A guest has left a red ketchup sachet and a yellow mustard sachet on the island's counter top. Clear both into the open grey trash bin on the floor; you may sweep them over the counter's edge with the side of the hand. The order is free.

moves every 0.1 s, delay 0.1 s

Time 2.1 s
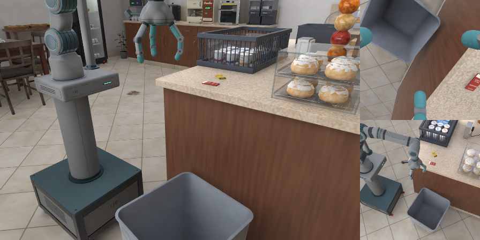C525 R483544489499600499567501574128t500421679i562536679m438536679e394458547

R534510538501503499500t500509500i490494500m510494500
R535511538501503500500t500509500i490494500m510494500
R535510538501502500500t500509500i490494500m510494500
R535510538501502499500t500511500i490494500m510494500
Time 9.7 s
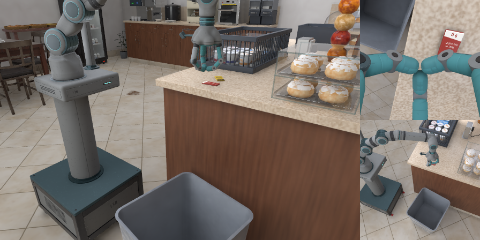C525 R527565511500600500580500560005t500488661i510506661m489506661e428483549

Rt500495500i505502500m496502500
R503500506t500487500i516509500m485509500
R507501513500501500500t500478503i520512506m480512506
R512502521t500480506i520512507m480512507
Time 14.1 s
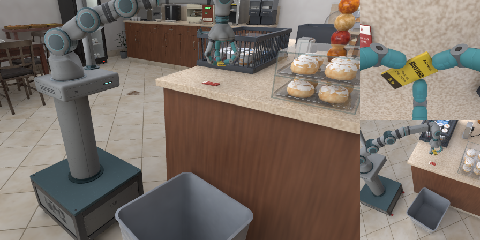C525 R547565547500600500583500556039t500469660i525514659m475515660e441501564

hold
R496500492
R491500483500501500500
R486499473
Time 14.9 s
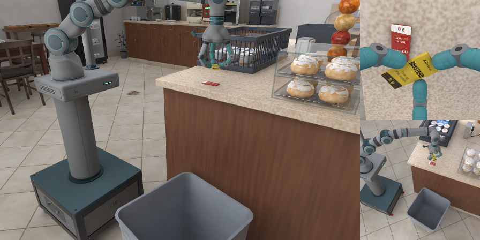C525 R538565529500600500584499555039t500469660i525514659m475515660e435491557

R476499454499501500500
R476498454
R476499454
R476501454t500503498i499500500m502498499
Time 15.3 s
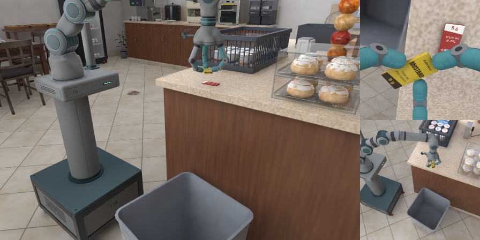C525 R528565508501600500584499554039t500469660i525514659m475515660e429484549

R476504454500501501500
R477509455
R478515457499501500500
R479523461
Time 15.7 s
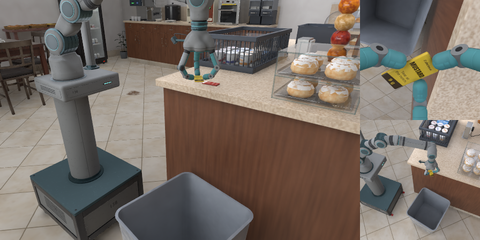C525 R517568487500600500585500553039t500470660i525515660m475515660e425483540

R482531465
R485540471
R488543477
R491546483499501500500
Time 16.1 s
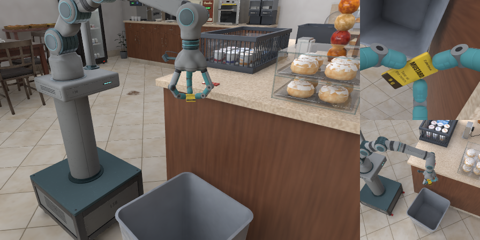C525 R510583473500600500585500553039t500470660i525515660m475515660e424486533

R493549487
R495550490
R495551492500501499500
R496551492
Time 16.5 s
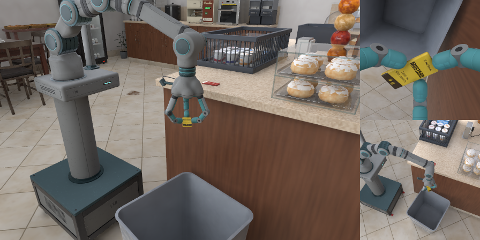C525 R507605467500600500585500552039t500470660i525515660m475515660e427494528

R496550492
R496551493
R496550492499501499500
R495551492
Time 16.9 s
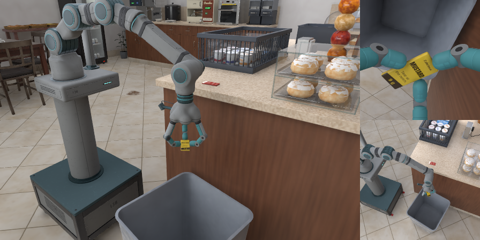C525 R505628463500600500586500552039t500470660i524515660m475515660e431506524

R496551492
R496551492
R496550492
R496551492499501499500
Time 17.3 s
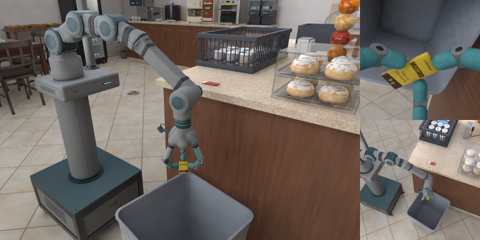C525 R503654459500600500586500551039t500470660i524515660m475515660e435526519

R496551492
R496549492
R497548492
R497543493499501499500
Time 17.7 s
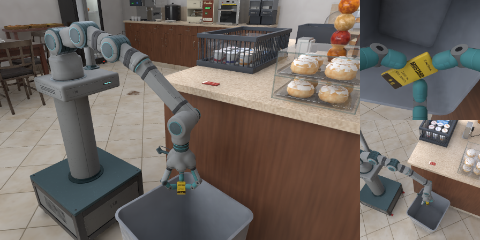C525 R501673456500600500586500550039t500470660i524515660m475515660e435541517

R497537494t500502499
R499527495t500501500i500499500m501499500
R499519497t500499500i501500500m499500500
R500509498t500497500i503502500m497502500
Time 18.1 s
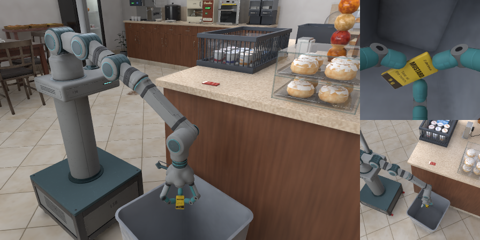C525 R500688454500600499587500550039t500470660i525515660m475515660e433561517

R500503499t500495503i505503503m495503503
Rt500494507i507504508m493504508
hold
Ri504502505
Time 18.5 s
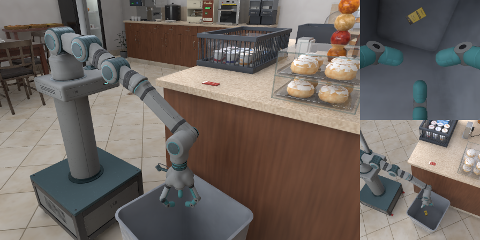C525 R500690454501600499587500549052t500464665i531518665m469518665e432564517

Rt500497502
Rt500499500
Rt500500499
Rt500501499
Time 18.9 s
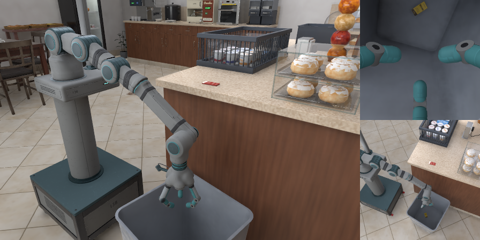C525 R500690454501600499587500549057t500462668i533519668m467519668e432564517

R500499500t500500501
R501491501
R502481502
R503470504
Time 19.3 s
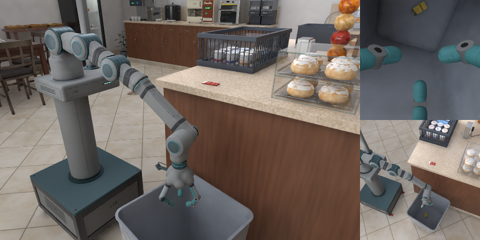C525 R500687454501600499587500549057t500462668i533519668m467519668e432562517

R502464506
R503457506
R503452507501501501500
R504447507
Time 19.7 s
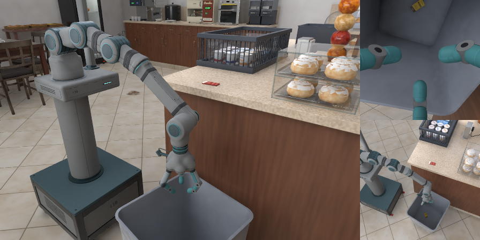C525 R502670456502600498587499549057t500462668i533519668m467519668e435543517

R504446508
R504445508
R504445508
R504445508
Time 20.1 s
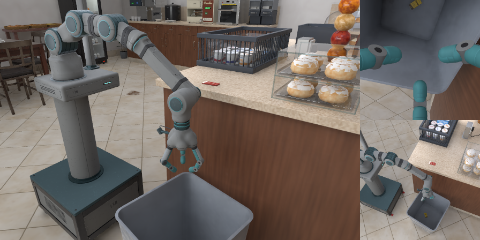C525 R503646460502600499587499549057t500462668i533519668m467519668e434521520

R504446508
R504445508
R505445508501501501500
R505445507
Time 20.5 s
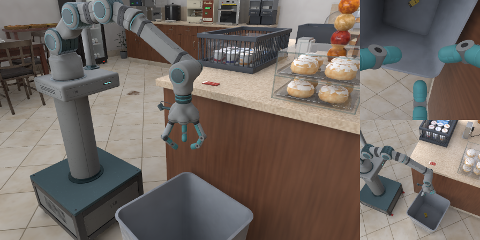C525 R505622463502600499588499548057t500462668i533519668m467519668e430505524

R504445507
R504445508
R505446509
R507447511
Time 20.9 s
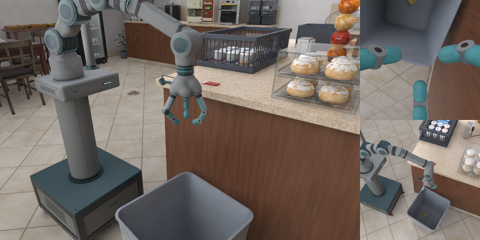C525 R507598467501600499588499548057t500462668i533519668m467519668e426493528

R509448516
R512452523501501501500
R515458529
R519467537
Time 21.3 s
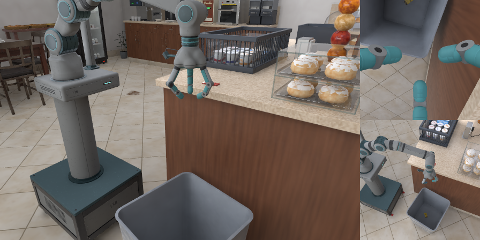C525 R511576475501600499588499547057t500462668i533519668m467519668e423485533

R522475542
R524486546
R524494547
R525500548
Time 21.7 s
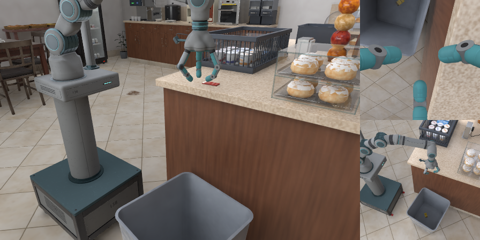C525 R521567495500600499588500547057t500462668i533519668m467519668e425482541

R525503548
R523505545
R520503538501501500500
R515503529
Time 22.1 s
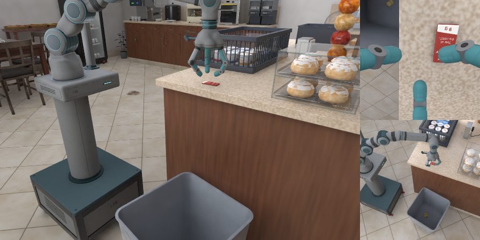C525 R531568515500600499588500547057t500462668i533519668m467519668e430486550

R510502520
R506501511
R502500504
hold
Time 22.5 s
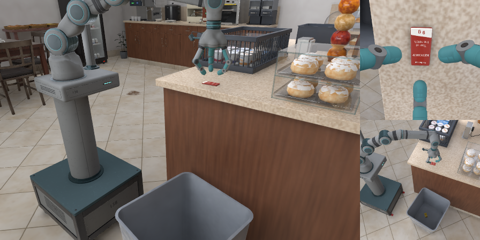C525 R535569523500600500589500546057t500462668i533519668m467519668e433489553

hold
R500502500
R504511498500501500500
R508521495500502500500
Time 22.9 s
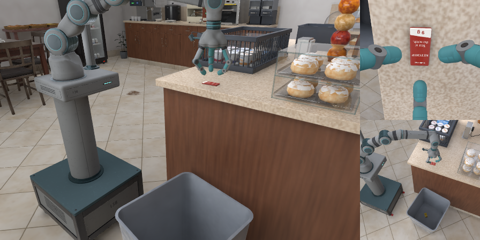C525 R536569523500600500589500546057t500462668i533519668m467519668e433489553

R507524495500502500500
R504521498
R502516499
R501512500t500502498i498499496m502499496
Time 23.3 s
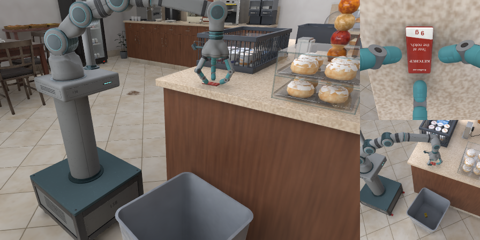C525 R538580521500600500590500544057t500462668i533519668m467519668e436495552

R500508500i499499499m502499499
R500508500500501500500t500503499i496498498m504498498
R500509501t500503500i496498499m504498499
R500509501
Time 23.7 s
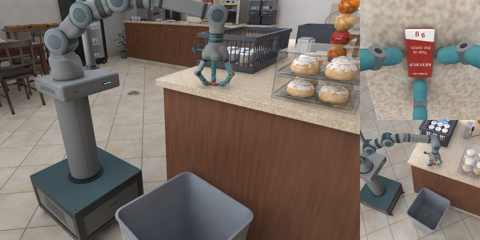C525 R538581521500600500590500543051t500464665i531518666m470518666e437496552

Rt500502500
Rt500502500i498499499m502499499
Rt500502499i499499498m501499498
Ri499499498m502499498
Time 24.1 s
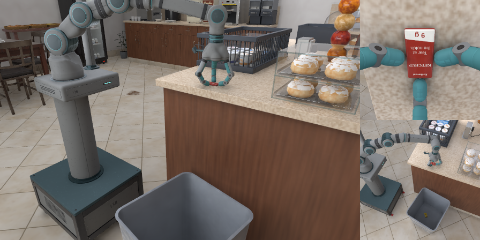C525 R538582521500600500590500543045t500467664i527516664m473516664e437496552

Rt500501499i499499498m501499498
Rt500504497i496497496m504498496
R499501501t500504497
R499496501
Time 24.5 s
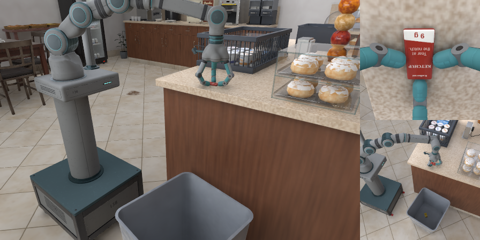C525 R538583521500600500590500543040t500469661i526515661m475515661e437496552

R500490500
R501485500t500501499i498499498m500500499
R500478500t500502499
R500473500i498498498m501499499
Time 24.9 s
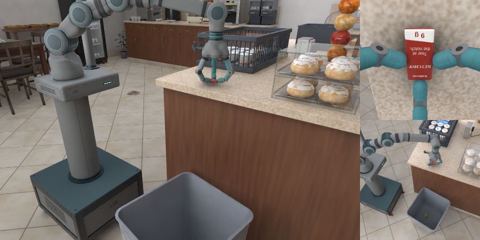C525 R538578521500600500590500543040t500470660i525515660m475514660e437495552

R500469500t500503499i497497498m503498499
R499472500m503498500
R500481500
hold
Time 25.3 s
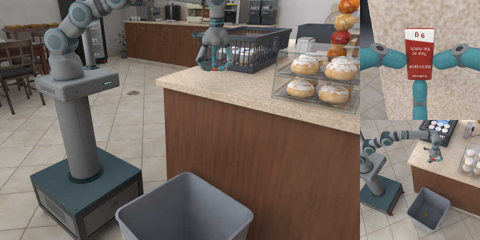C525 R538565521500600500590500543039t500470661i525515660m476514660e435492553

Ri496497498m502499499
hold
R499499499i498498499m501500500
R495499492
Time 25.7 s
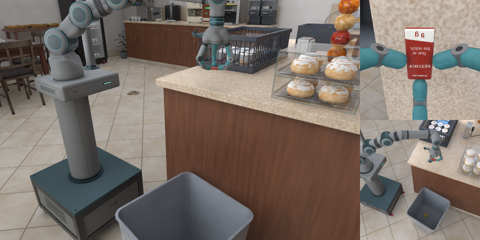C525 R538565521500600500590500543039t500470661i525515660m476514660e436493553

R491499484
R485499474
R480500467
R477499461
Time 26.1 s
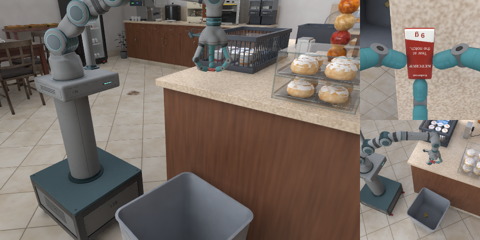C525 R533565512500600500590500543039t500470661i525515660m476514661e433490550

R475499457
R474502455499500500500
R474507456
R475512458
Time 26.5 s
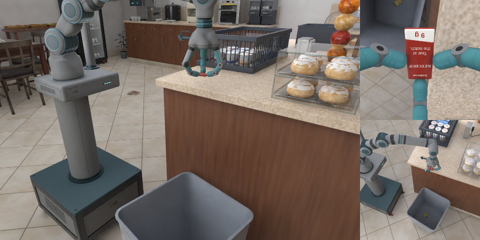C525 R522566493500600500590500543039t500470661i525515660m476514661e427485542

R477519459
R479527463
R481533467
R484540473499500499500i497497498m501499499
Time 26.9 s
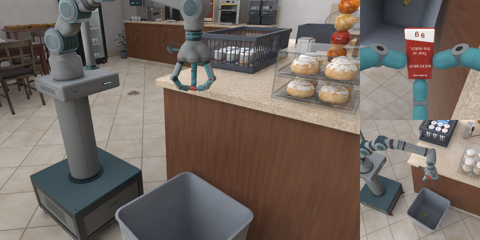C525 R512576476500600500590500543039t500470661i525515660m476514661e424485535

R487544478
R490546483
R492549486m502499499
R493549489
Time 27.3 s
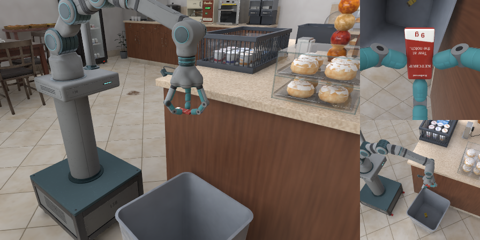C525 R507596466501600500590499543039t500470661i525515660m476514660e425491529

R493550489t500503498
R494549489
R494550489
R494549489499500499500
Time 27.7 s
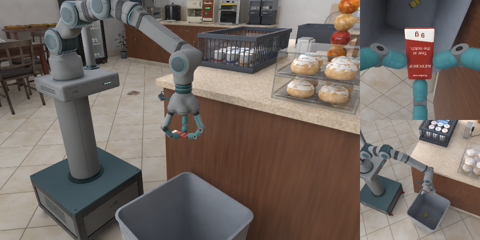C525 R504618461501600500590500543038t500470660i525515660m476514660e428501524

R493550489
R493549489
R493549489499500499500
R494549489
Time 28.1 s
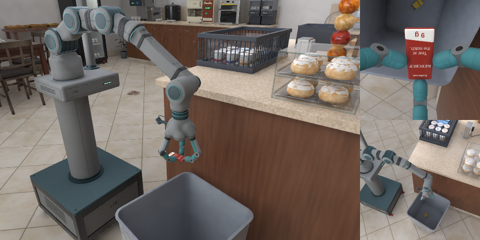C525 R501641456501600499590499543038t500470660i525515660m476514660e431514519

R494550489
R494550488
R494549488
R494548489499500499500
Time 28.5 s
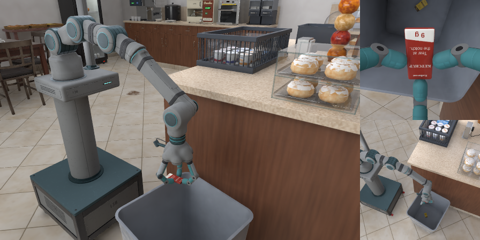C525 R498663451501600499590499543038t500470660i525515660m476514660e433532515

R494547489
R494543491
R496537492t500503499m501499499
R498526493t500501500i499499500
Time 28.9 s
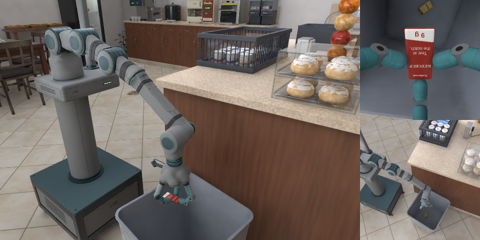C525 R496683447501600499590499543038t500470660i525515660m476514660e431553513

R498518496499500499500t500499500i501500500m499500500
R500508497t500497500i503502500m497502500
R500503499t500495502i505503502m495503501
R500500499t500493506i507504507m492505507
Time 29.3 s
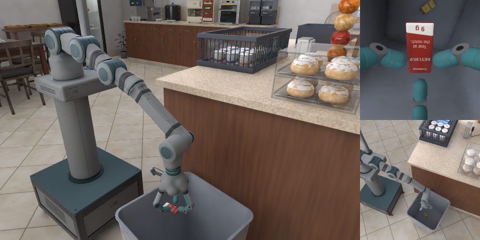C525 R495690445502600498590499544042t500468661i527516661m475515660e429565513

Rt500495506m493504508
hold
hold
Rt500498502
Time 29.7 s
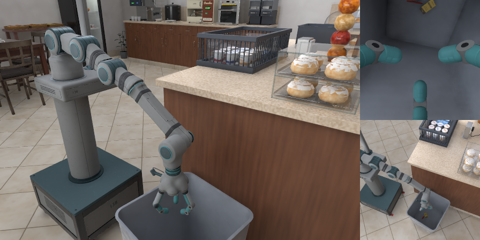C525 R495690445502600498590499544056t500463667i533519667m467519668e429565513

Rt500499500
Rt500500499
Rt500501500
R500499500t500497505i504502507m496502506
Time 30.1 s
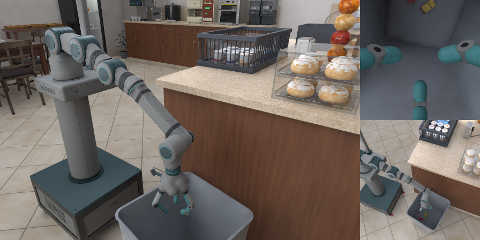C525 R495690445502600498590499543057t500462667i533519667m467519668e429565513

R500492500t500491510i510506511m490505510
R499483500t500495506i504502506m496502506
R497473502t500486506i510506505m490506505e507457495
R493468505501500501500t500493503i503502502m497502502e508446494
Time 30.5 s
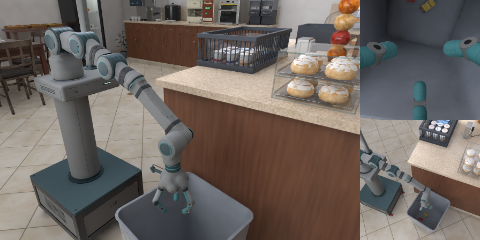C525 R495685445503600498590499543072t500455675i540523676m460523676e430559512

R489467508t500488503i510506502m490506502
R484469512501500501500t500482501i517510501m483510501
R480471514t500494500i506503500m494503500
R477472516501500501500t500487500i512507500m488507500
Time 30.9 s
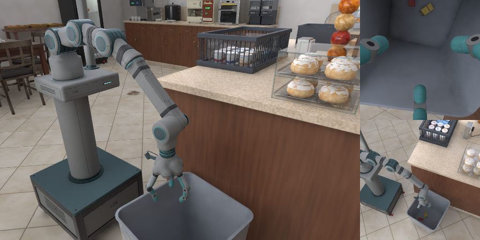C525 R489671449502600498590499544105t500437679i553531679m446531679e432535511

R472474519501500502500t500497500i503502500m497502500
R471478520501500502500t500484500i514508500m486508500
R474483519t500491500i503502500m497502500
R479488515t500487500i511506500m489507500
